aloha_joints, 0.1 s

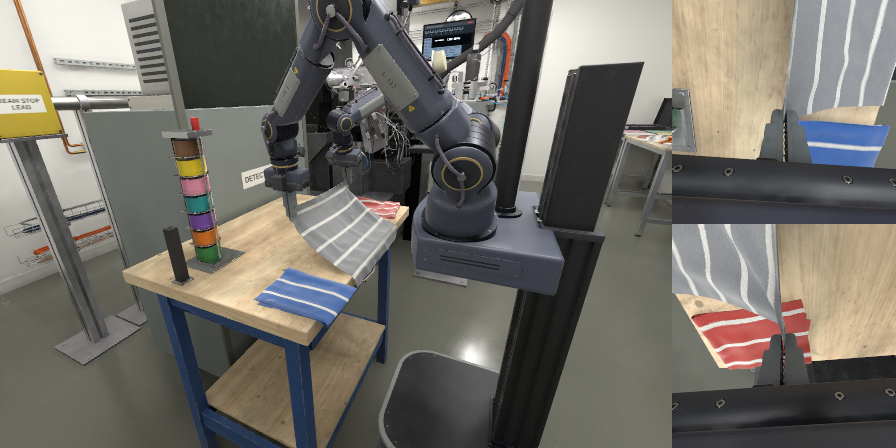R joints 16 50 43 99 -70 79 -32, 477 -179 970, 1 -31 -95, 100 1 1, 2. L joints 5 35 8 100 -26 47 -70, 478 194 972, 2 -9 -100, -100 0 -2, 2. Torso joints 587. Base. Camera 15 844 1247, 42 -83 -37, -90 -44 -3
[0.081, 0.605, 0.133, 1.754, -0.462, 0.828, -1.226, 0.02, 0.281, 0.876, 0.752, 1.724, -1.219, 1.386, -0.557, 0.02, 0.587, 0.000, 0.000, 0.000]

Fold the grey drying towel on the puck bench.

[0.079, 0.663, 0.132, 1.662, -0.467, 0.843, -1.238, 0.00, 0.270, 0.927, 0.745, 1.633, -1.255, 1.393, -0.598, 0.00, 0.587, 0.000, 0.000, 0.000]
